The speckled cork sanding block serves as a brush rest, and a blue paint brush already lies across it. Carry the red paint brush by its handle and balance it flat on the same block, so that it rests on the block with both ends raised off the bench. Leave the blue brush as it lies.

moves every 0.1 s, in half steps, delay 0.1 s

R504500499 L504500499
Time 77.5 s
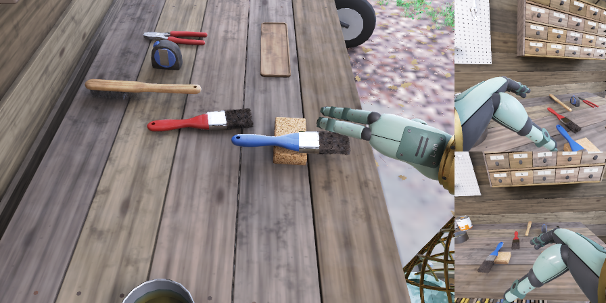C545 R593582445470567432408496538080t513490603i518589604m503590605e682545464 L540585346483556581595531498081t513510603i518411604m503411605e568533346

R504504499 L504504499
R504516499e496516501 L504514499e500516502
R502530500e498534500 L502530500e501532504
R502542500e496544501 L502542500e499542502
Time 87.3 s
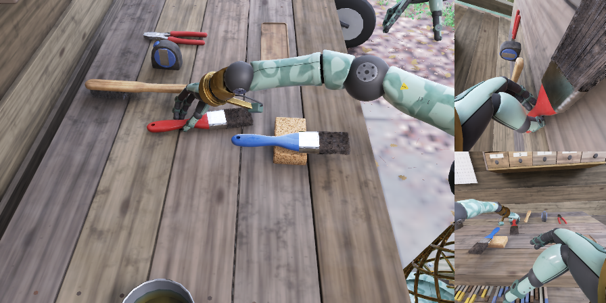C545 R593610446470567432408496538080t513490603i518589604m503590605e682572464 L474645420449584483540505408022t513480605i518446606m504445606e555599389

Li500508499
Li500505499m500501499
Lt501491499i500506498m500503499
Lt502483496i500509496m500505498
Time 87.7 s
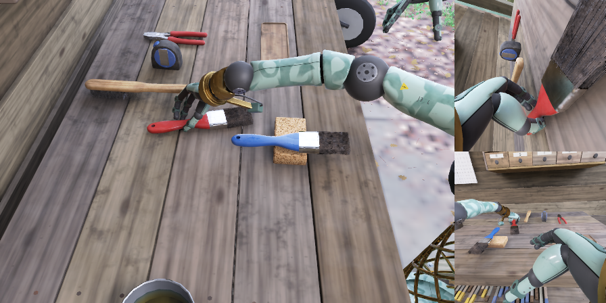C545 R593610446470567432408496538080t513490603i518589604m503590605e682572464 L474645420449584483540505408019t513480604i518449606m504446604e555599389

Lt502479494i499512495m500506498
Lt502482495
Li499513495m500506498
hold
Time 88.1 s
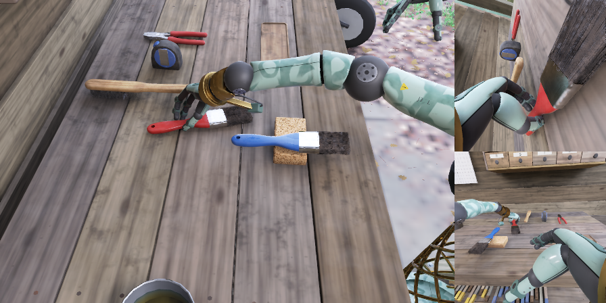C545 R593610446470567432408496538080t513490603i518589604m503590605e682572464 L474645420449584482540505408017t513478604i517449605m503447604e555599389

hold
L507490496
L507474496
L509450496500502500500t501488497i500509497m501504499
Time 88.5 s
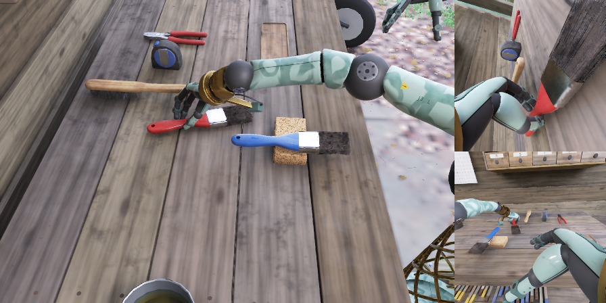C545 R593610446470567432408496538080t513490603i518589604m503590605e682572464 L474643420449584482540505408017t513478604i517450605m503447604e555597389

L515426494502506500500
L527408491502510500500t501486496i499511496
L540402488500514498500t501484495m500505498
L559408488500518498500t501482495i499513495
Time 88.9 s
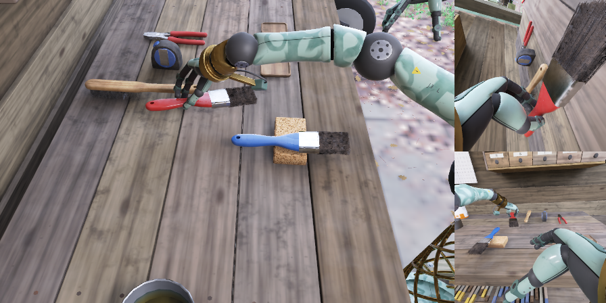C545 R593610445470567432408496538080t513490603i518589604m503590605e682572464 L478625419449585487533505406017t513478604i517449606m504447605e559584389

L575422486500518498500m500505498
L591442484501518498500
L602462481501518498500
L608486480500520498500
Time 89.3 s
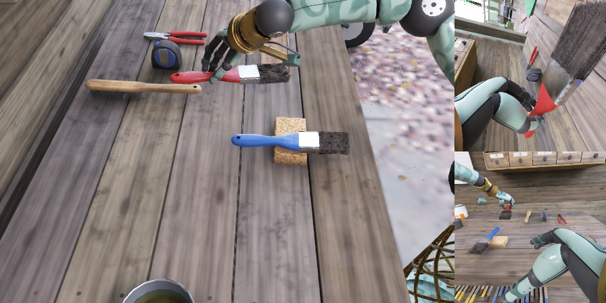C545 R593610446470567432408496538080t513490603i518589604m503590605e682572464 L499611415448586496518506402017t513478604i517449606m504447604e575566389

L606504480499518496500e569454489
L593520484499516496500
L577530485499514496500
L551530490
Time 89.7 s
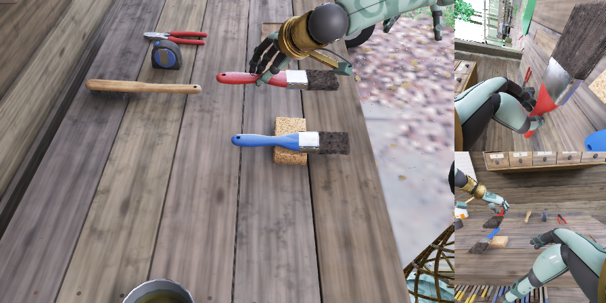C545 R593610446470567432408496538080t513490603i518589604m503590605e682573464 L517614413449586501507506400017t513478604i518449606m504447604e589558387

L527524493500504498500
L512512497
Lt500488497i500510497m500504499
L503502497
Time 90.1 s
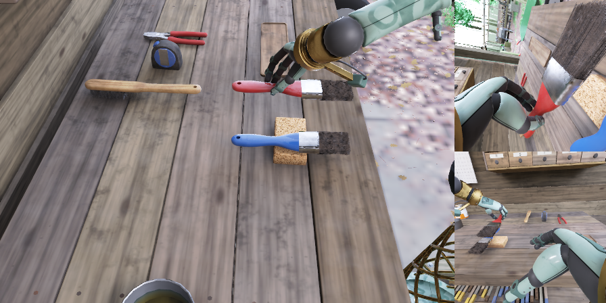C545 R593610446470567432408496538080t513490603i518589604m503590605e682573464 L520617412450586502506505400017t513478604i518449606m504447605e590558387

hold
L501500498t501488497
L501502498
L503512497
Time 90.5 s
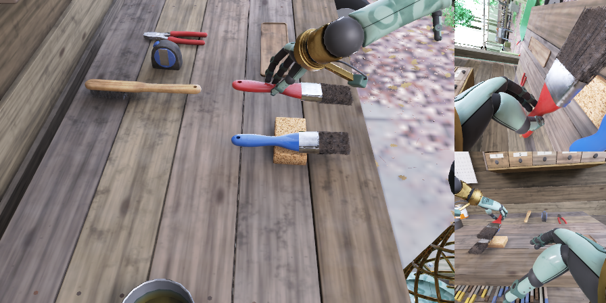C545 R593610446470567432408496538080t513490603i518589604m503590605e682573464 L520617412450586502506505400017t512478604i518450606m504447605e590558387

L505526497
L503548497500498500500
L503564497e465510500
L501562498500498500500t502487496m500504498e465512498
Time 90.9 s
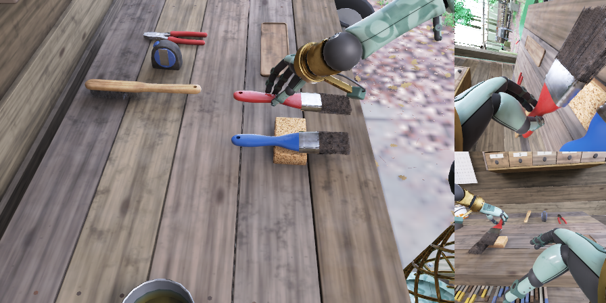C545 R593610446469567432408496538080t513490603i518589604m503590605e682572464 L521629412450586501507505400017t512478604i518450606m504447605e586559387

L501548496t502485496i499511496e473516507
L503534497t502487496i499510496e481516513
L504524499t502488497i499509497
L503520497
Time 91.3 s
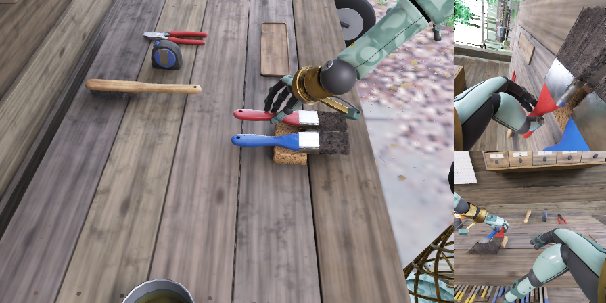C545 R593610446470567432408496538080t513490603i518589604m503590605e682572464 L521635412450586501507505400017t513478604i519450606m504448604e582562389

L501518498m500503499
hold
hold
hold
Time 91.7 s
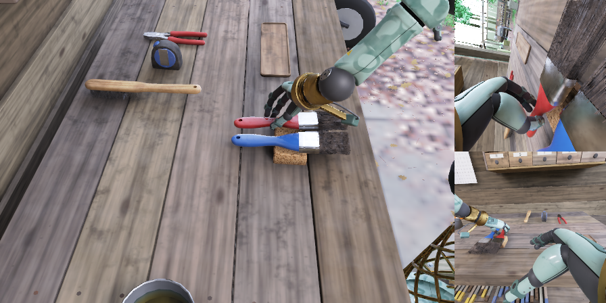C545 R593610446470567432408496538080t513490603i518589604m503590605e682572464 L521638412450587501507505400016t513478604i519449606m503449604e581563389

hold
hold
L500500500
hold
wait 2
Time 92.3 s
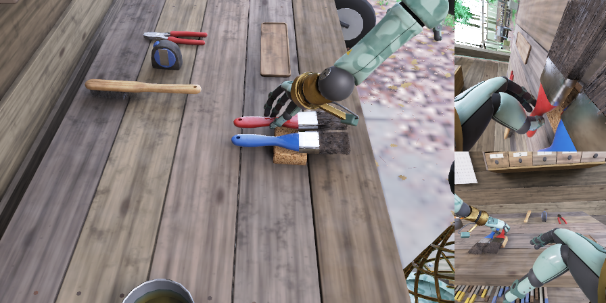C545 R593610446470567432408496538080t513490603i518589604m503590605e682572464 L521638412450587501507505400016t513478604i519449606m503449604e581563390

Lt501494499i499505499m500501500
L500498498t499500500i500501500m500501500
Lt500502500i500499500m500498500
L501496498t500503500i500497500m500497500
L503486497t500503500i500496500m500495500
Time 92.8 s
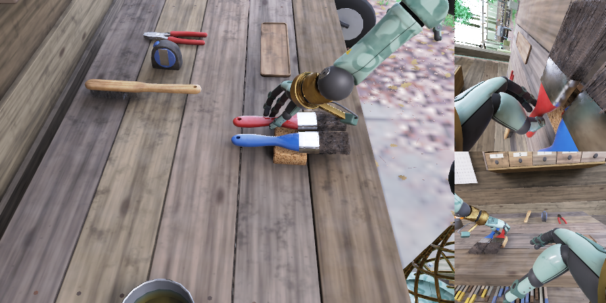C545 R593610446470567432408496538080t513490603i518589604m503590605e682572464 L520637412450587501507505400021t512481604i518447606m503447604e581563389

L503474497t500507500i500489499m500491500
L508452498i500488499m500490501
L514432499t500503500
L522424497i499496500m500496501
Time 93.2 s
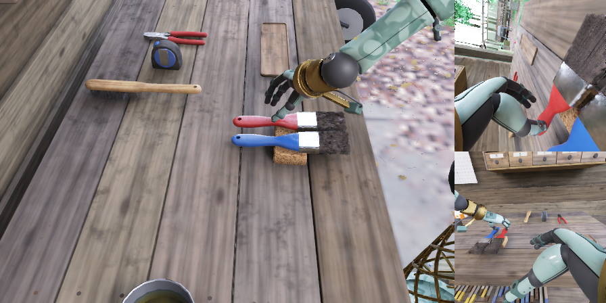C545 R593610446470567432408496538080t513490603i518589604m503590605e682572464 L522627412450587501507505400037t512486604i518436605m503437605e587558386

L526428498
L522448499m500499500
L516470498
L508488498i500501500
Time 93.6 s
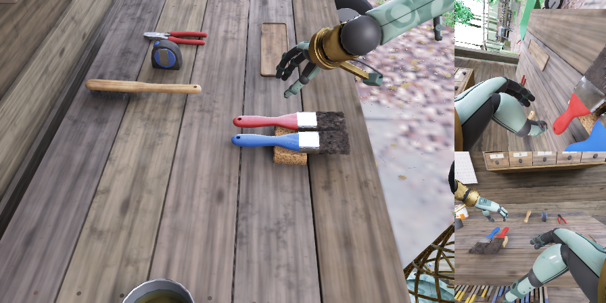C545 R593610446469567432408496538080t513490603i518589604m503590605e682572464 L527616412450586501507505400039t512486604i518434606m503435605e596554383

hold
hold
hold
hold
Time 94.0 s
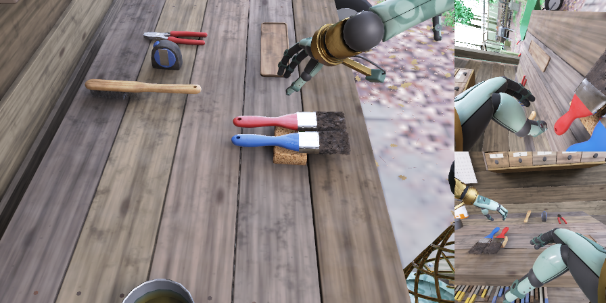C545 R593610446470567432408496538080t513490603i518589604m503590605e682572464 L527615412450586501507505400038t512486604i518435606m503435605e596554383

hold
hold
L501500498
hold
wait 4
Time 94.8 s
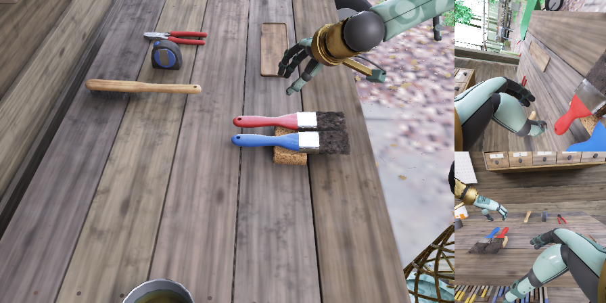C545 R593610446470567432408496538080t513490603i518589604m503590605e682572464 L527615412450586501507505400038t512486604i518435606m503435605e597554383

hold
hold
hold
hold
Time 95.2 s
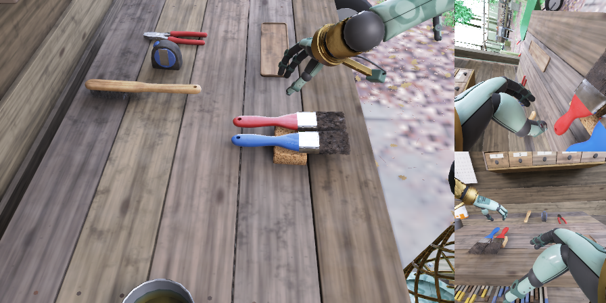C545 R593610446470567432408496538080t513490603i518589604m503590605e682572464 L527615412450586501507505400038t512486604i518435606m503435605e597554383

done
